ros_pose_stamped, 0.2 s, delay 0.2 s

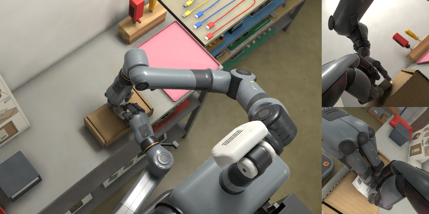R 504 -56 78, 0 -23 -97, 3 97 -23, 12, tips 17 32 124, 25 59 124, 6 62 124, -13 40 67. L 455 -45 94, 78 -5 -62, -60 20 -77, 17, tips 17 -29 124, 25 -64 124, 6 -62 125, -13 -41 60. Camera 49 386 1544, 22 -33 -92, -66 -74 11
right_pose: {position: {x: 0.5041, y: -0.0559, z: 0.0782}, orientation: {x: 0.017, y: 0.993, z: -0.117, w: 0.002}}
right_gripper: {position: 0.0124}
right_thumb: {thumb_x: 0.0166, thumb_y: 0.0315, thumb_z: 0.1236}
right_index: {index_x: 0.0246, index_y: 0.0592, index_z: 0.1237}
right_middle: {middle_x: 0.0056, middle_y: 0.0617, middle_z: 0.1245}
right_ring: {ring_x: -0.0131, ring_y: 0.0399, ring_z: 0.0667}
left_pose: {position: {x: 0.4554, y: -0.0454, z: 0.0940}, orientation: {x: -0.559, y: 0.705, z: -0.292, w: 0.324}}
left_gripper: {position: 0.0173}
left_thumb: {thumb_x: 0.0170, thumb_y: -0.0291, thumb_z: 0.1236}
left_index: {index_x: 0.0250, index_y: -0.0638, index_z: 0.1243}
left_middle: {middle_x: 0.0056, middle_y: -0.0620, middle_z: 0.1249}
left_ring: {ring_x: -0.0133, ring_y: -0.0411, ring_z: 0.0596}

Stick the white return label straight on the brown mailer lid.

right_pose: {position: {x: 0.5038, y: -0.0580, z: 0.0692}, orientation: {x: 0.018, y: 0.992, z: -0.121, w: -0.002}}
right_gripper: {position: 0.0236}
right_thumb: {thumb_x: 0.0164, thumb_y: 0.0316, thumb_z: 0.1238}
right_index: {index_x: 0.0267, index_y: 0.0776, index_z: 0.1277}
right_middle: {middle_x: 0.0056, middle_y: 0.0656, middle_z: 0.1265}
right_ring: {ring_x: -0.0131, ring_y: 0.0399, ring_z: 0.0668}
left_pose: {position: {x: 0.4546, y: -0.0455, z: 0.0974}, orientation: {x: -0.559, y: 0.705, z: -0.291, w: 0.324}}
left_gripper: {position: 0.0374}
left_thumb: {thumb_x: 0.0171, thumb_y: -0.0169, thumb_z: 0.1226}
left_index: {index_x: 0.0257, index_y: -0.0706, index_z: 0.1251}
left_middle: {middle_x: 0.0056, middle_y: -0.0700, middle_z: 0.1249}
left_ring: {ring_x: -0.0132, ring_y: -0.0398, ring_z: 0.0661}
